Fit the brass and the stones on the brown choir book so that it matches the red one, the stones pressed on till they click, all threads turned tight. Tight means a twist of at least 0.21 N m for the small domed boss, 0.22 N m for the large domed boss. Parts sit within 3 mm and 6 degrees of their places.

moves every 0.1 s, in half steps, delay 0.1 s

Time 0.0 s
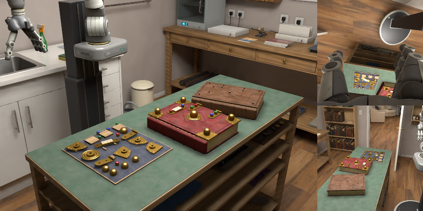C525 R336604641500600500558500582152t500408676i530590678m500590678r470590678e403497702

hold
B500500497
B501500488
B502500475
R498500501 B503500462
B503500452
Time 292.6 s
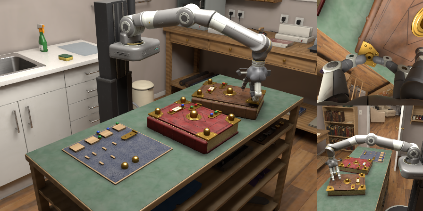C525 R621662628500600501505499600016t500478659i530622659m500517660r470620661e540567677

R500514500
R500516500
R500516500
R500512500
R500506500
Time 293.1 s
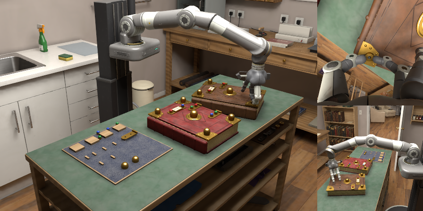C525 R621666628500600501505499600016t500478659i530622659m500517660r470620661e540569677

R500504500
hold
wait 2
Rt500506497i500501499m500491496
Rt500500499i500499500m500499500r500501500
Rt500498500i500500501m500501500
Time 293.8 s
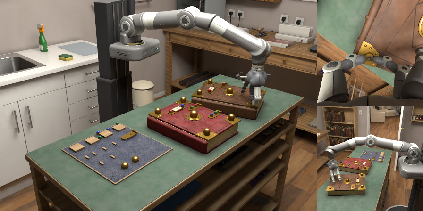C525 R621667628500600501505499600016t500478659i530622659m500517660r470620661e540570677

Rt500497500i500500501m500503500
Rt500495500i500499500m500505500
Rt500494500i500500499m500508500r500502498
Ri500502498m500507500r500503497
Rt500498500r500503497
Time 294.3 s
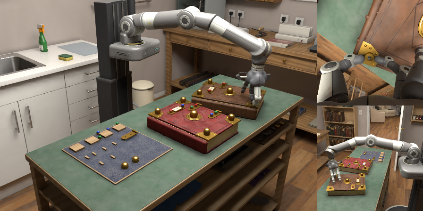C525 R621667628500600501505499600027t500473659i530622659m500523660r470621660e540570677

Ri500502499r500503498
hold
R498494501
R498482501
R500466500
R500448500
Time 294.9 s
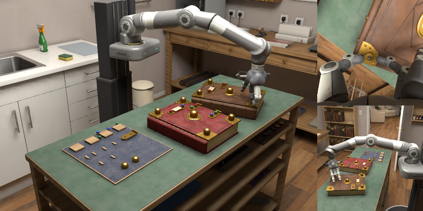C525 R621666628500600501505499600031t500471659i530625657m500526660r470625657e540568677

R500442500
R500444500
R500462500
R500482500
hold
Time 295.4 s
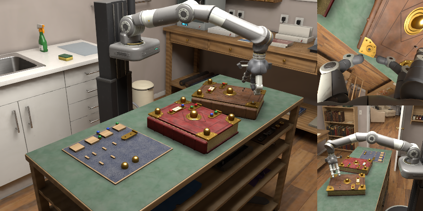C525 R621652628500600501505499600031t500471659i530625657m500526660r470624657e539562678

hold
hold
Rt500493507m500507507
Rt500473518m500527517
Rt500456519m500549518
Rt500446510m500554509
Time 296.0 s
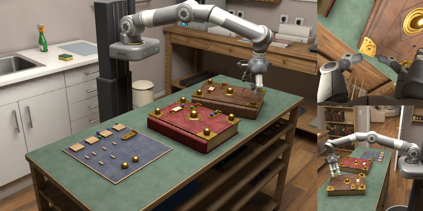C525 R621652628500600501505499600049t500463666i530625657m500535669r470624657e539562678

Rm500537501
Rt500476497m500518498
hold
hold
R490480495500504500500t500503500m500496500
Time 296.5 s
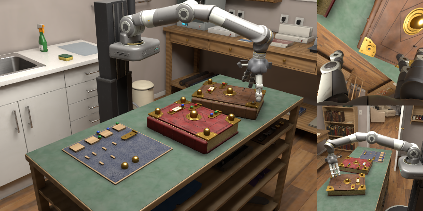C525 R621652628500600501505499600152t500408676i530625657m500590678r470624657e539562678

R475460490500510500500t500512500m500488500
R446456481500522500500
R420470472500534500500t500510499m500490499
R404486462500540500500t500508499m500490499
R397498461500542500500t500507500m500489500e449432495
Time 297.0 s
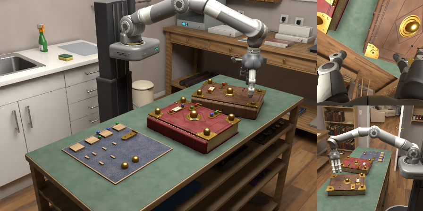C525 R610644624501600501521499598134t500420677i530625657m500578678r470624657e531548677

R397504461501542502500t500506500m500488500
R397508463501542502500t500506499m500488500
R397510463500542500500t500507499m500488500
R397510461500542500500t500508499m500488500
R397510463501542502500t500508500m500488500
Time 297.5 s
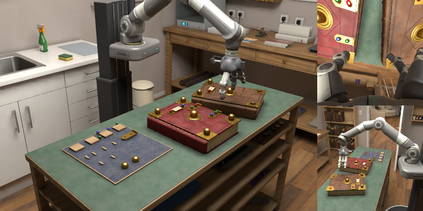C525 R582646614501600500558499581107t500430676i530624657m500560678r470624657e518533675

R397512463501542502500t500509500m500488500
R399510462500540500500t500509500m500488500
R397510461500542500500t500510500m500488500
R397510463501542502500t500510500m500488500
R397510463501542502500t500510500m500488500
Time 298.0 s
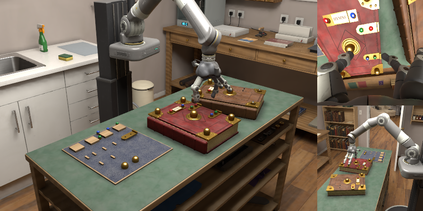C525 R554648603501600500586499551077t500441676i530624657m500542678r470624657e506526672

R399510462500542500500t500511500m500488500
R397510461500542500500t500512500m500488500
R397510463501542502500t500512500m500494500
R399512462501542502500t500512500m500495500
R399512462500542500500t500512500m500496500
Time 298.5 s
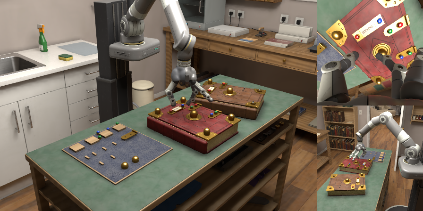C525 R525651593501600500599499513045t500457676i530624657m500525678r470624657e497525668

R397510463500542500500t500512500
R397510461500542500500t500512500e477512478
R399510462498540501500t500502499m500496499e479514478
R399512462499540503500t500506498i500497503m500488496r500498502
R397514463501542502500t500502500i500500499m500499500r500500499
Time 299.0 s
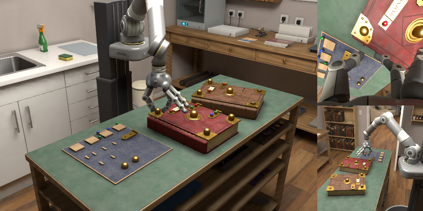C525 R497654582501600500596499473025t500472676i530624657m500521678r470624657e489527662

R397520463500542500500t500507499i500499501m500493498r500499501
R402528465500540500500t500501501i500502498m500506502r500501499
R418542468500534500500t500502500i500501500m500499500
R436552474498526501500t500501501i500500499m500506502r500503497
R461550486498516501500i500501499
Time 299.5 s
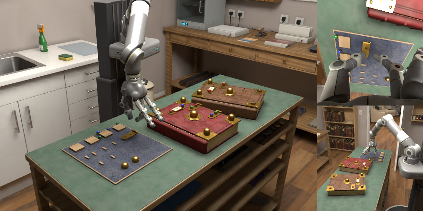C525 R471662572501600501579500439018t500476675i530624658m500517677r470622659e481536652

R482540496498508501500r500503497
R496522499m500502500
Rr500504496
hold
hold
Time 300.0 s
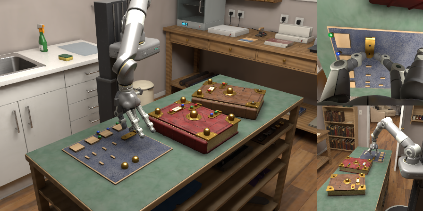C525 R465670570500600500574500433020t500477676i530625657m500521678r470622659e478542648

hold
R502516499
R504530499
R504534501
R502526499
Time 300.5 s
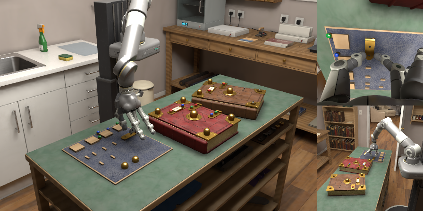C525 R465674570500600500574500433020t500477676i530625657m500521678r470622659e479544647

R500518500500500500500
R500510500
hold
hold
hold
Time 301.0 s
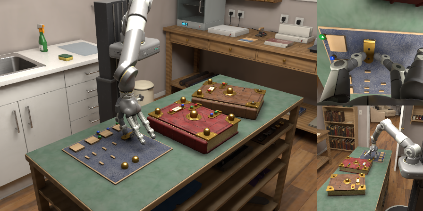C525 R466678570500600500574500433020t500477676i530625657m500521678r470622659e479547646

hold
hold
hold
hold
hold
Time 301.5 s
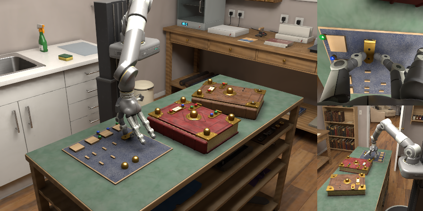C525 R466678570500600500574500433020t500477676i530625657m500521678r470622659e479547646

Rt500505500m500495500r500503497
hold
Rt500505500
Rt500505500m500495500r500503497
Rt500505500m500495500
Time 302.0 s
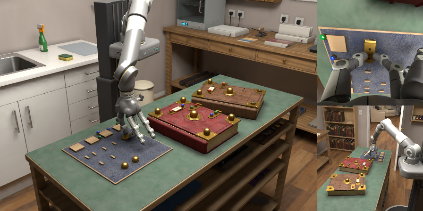C525 R466678570500600500574500433012t500481676i530625657m500517678r470621660e479547646

Rt500505500m500495500
Rt500501500m500499500
Rt500506497i500498502m500490496r500503498
Rt500512494i500494505m500480491r500499501
Rt500517491i500493506m500473486r500495504
R501498502t500518492i500493506r500492506
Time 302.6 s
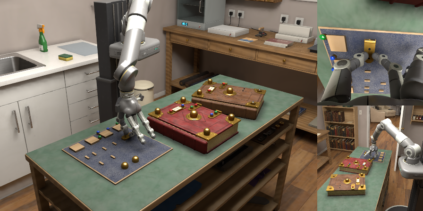C525 R466678570500600500574500433008t500483676i530623659m500515679r470622660e479546646

R501488502i500492506r500492506
R500472500i500492506r500492506
R503456501i500492506r500492505
R511442507i500492505r500492505
R522432515500498500500
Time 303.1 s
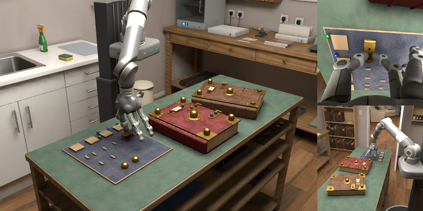C525 R466672571500600500574500433008t500483676i530612668m500515679r470610669e479543648

R540430528i500497502r500494503
R560438542503496501500i500496502r500494503
R576454551503496501500
R586470556500496500500i500497501r500495502
R587482558500496500500i500497501r500495502e544468546
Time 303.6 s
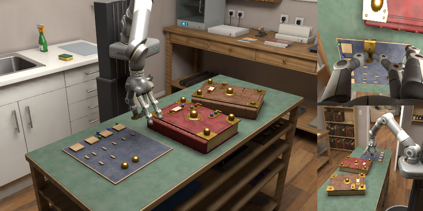C525 R479656579500600500576500435008t500483676i530603673m500515679r470601674e485529659

R587490560502496499500i500496502r500495502e545476543
R587496560502494499500i500495502e540478541
R587496560e536480540
R587494560500496500500i500496502e535482538
R589494559503494501500
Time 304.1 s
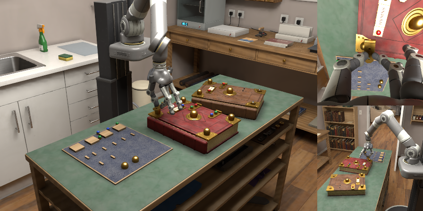C525 R503653596500600500578500438008t500483676i530597675m500515679r470595676e496521672

R589496559
R587498558500496500500
R587494560499494498500
R587494560
R587496560502496499500
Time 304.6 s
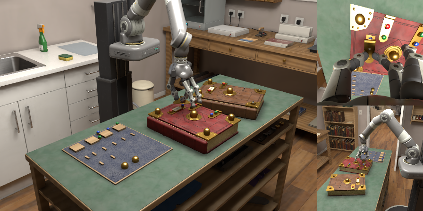C525 R528652612500600500581500442008t500483676i530595677m500515679r470595676e505517683

R587496560502494499500
R587494560500494500500
R587494560500496500500
R589494559500496500500
R589496557500496500500
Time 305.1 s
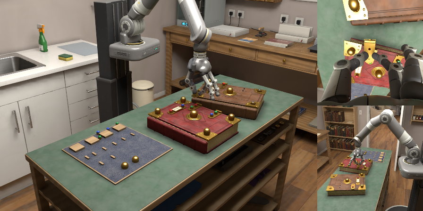C525 R552651628500600500584500445008t500483676i530595677m500515679r470595676e514517692

R587496558500496500500
R587496560502494499500
R587496560501494497500
R587494560499496498500e534516537
R587494560500496500500
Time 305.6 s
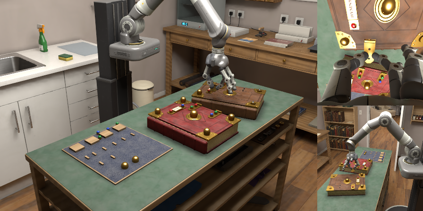C525 R576650645500600501586500449008t500483676i530595677m500515679r470595676e523519701

R588496562500494500500
R587496558
R587496558499496498500
R587500560499494498500
R587506560
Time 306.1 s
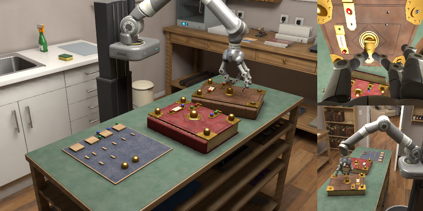C525 R600648661500600500588500452008t500483676i530595677m500515679r470595676e533526709

R582516556502496499500
R570530547502496499500
R551540535
R528540520499498498500
R511530507
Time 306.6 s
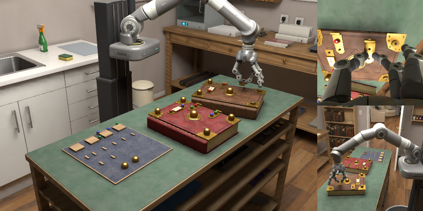C525 R621655675499600501590501455008t500483676i530595677m500515679r470595676e543539714

hold
R499502498
hold
hold
Ri500511494r500511495
hold
